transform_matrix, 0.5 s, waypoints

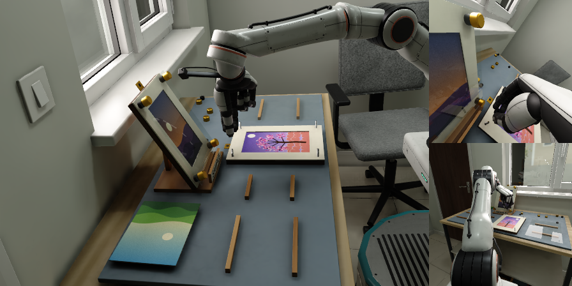R 730 116 115, 1 1 -100, 2 -100 -1, 6, tips 21 53 176, 34 80 178, 9 81 177, -14 60 79, -31 60 72. Base. Camera 631 1179 632, 12 -88 -47, -99 -8 -10
matrix: 1.000 0.018 0.010 0.730 0.018 -1.000 0.013 0.116 0.010 -0.013 -1.000 0.115; gripper: 0.006; thumb: 0.021 0.053 0.176; index: 0.034 0.080 0.178; middle: 0.009 0.081 0.177; ring: -0.014 0.060 0.079; little: -0.031 0.060 0.072
base: 0.000 0.000 0.000

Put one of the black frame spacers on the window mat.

matrix: 1.000 -0.005 0.003 0.728 -0.005 -1.000 0.020 0.134 0.003 -0.020 -1.000 0.107; gripper: 0.000; thumb: 0.023 0.062 0.174; index: 0.032 0.074 0.176; middle: 0.009 0.078 0.176
